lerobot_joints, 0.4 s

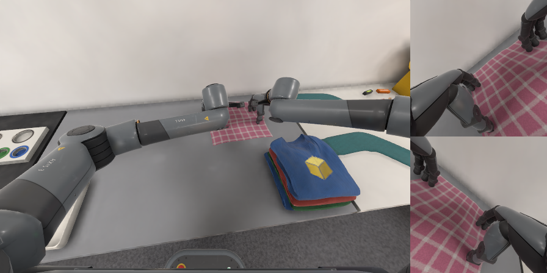R joints 77 68 -96 100 52 -38 64, 669 -221 797, 1 -1 -100, 99 14 1, 63, tips 16 8 124, 27 86 125, 6 88 125, -16 87 121. L joints 63 25 -70 86 30 -80 83, 645 -34 796, 2 -1 -100, -99 -13 -2, 82, tips 17 3 124, 28 -95 125, 6 -96 124, -17 -95 121. Torso joints 542. Base. Head 0 50. Camera 126 0 1292, 64 0 -77, 0 -100 0
{"right_j1.pos": 76.9, "right_j2.pos": 67.9, "right_j3.pos": -96.3, "right_j4.pos": 99.8, "right_j5.pos": 52.1, "right_j6.pos": -38.5, "right_j7.pos": 64.3, "right_grip.pos": 65, "right_thumb_x.pos": 16.0, "right_thumb_y.pos": 7.9, "right_thumb_z.pos": 124.0, "right_index_x.pos": 27.1, "right_index_y.pos": 85.8, "right_index_z.pos": 124.8, "right_middle_x.pos": 5.6, "right_middle_y.pos": 88.0, "right_middle_z.pos": 125.1, "right_ring_x.pos": -16.2, "right_ring_y.pos": 86.7, "right_ring_z.pos": 120.6, "left_j1.pos": 63.2, "left_j2.pos": 25.3, "left_j3.pos": -69.9, "left_j4.pos": 86.5, "left_j5.pos": 29.9, "left_j6.pos": -79.5, "left_j7.pos": 83.1, "left_grip.pos": 85, "left_thumb_x.pos": 17.2, "left_thumb_y.pos": 2.9, "left_thumb_z.pos": 123.7, "left_index_x.pos": 28.0, "left_index_y.pos": -94.7, "left_index_z.pos": 124.8, "left_middle_x.pos": 5.6, "left_middle_y.pos": -96.0, "left_middle_z.pos": 124.3, "left_ring_x.pos": -16.9, "left_ring_y.pos": -95.0, "left_ring_z.pos": 121.3, "t1.pos": 541.8, "forward.pos": 0.0, "left.pos": 0.0, "turn_left.pos": 0.0, "pan.pos": 0.0, "tilt.pos": 50.0}

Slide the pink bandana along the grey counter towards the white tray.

{"right_j1.pos": 76.4, "right_j2.pos": 64.6, "right_j3.pos": -94.9, "right_j4.pos": 101.9, "right_j5.pos": 48.4, "right_j6.pos": -42.6, "right_j7.pos": 69.6, "right_grip.pos": 65, "right_thumb_x.pos": 17.7, "right_thumb_y.pos": 7.2, "right_thumb_z.pos": 123.0, "right_index_x.pos": 27.0, "right_index_y.pos": 86.0, "right_index_z.pos": 124.8, "right_middle_x.pos": 5.6, "right_middle_y.pos": 87.0, "right_middle_z.pos": 124.1, "right_ring_x.pos": -16.0, "right_ring_y.pos": 86.9, "right_ring_z.pos": 120.6, "left_j1.pos": 59.5, "left_j2.pos": 32.1, "left_j3.pos": -68.4, "left_j4.pos": 93.1, "left_j5.pos": 29.1, "left_j6.pos": -79.3, "left_j7.pos": 81.8, "left_grip.pos": 84, "left_thumb_x.pos": 16.2, "left_thumb_y.pos": 1.9, "left_thumb_z.pos": 123.7, "left_index_x.pos": 28.1, "left_index_y.pos": -94.3, "left_index_z.pos": 125.0, "left_middle_x.pos": 5.6, "left_middle_y.pos": -95.4, "left_middle_z.pos": 124.9, "left_ring_x.pos": -16.5, "left_ring_y.pos": -95.2, "left_ring_z.pos": 121.3, "t1.pos": 541.4, "forward.pos": 0.0, "left.pos": 0.0, "turn_left.pos": 0.0, "pan.pos": 0.0, "tilt.pos": 49.9}
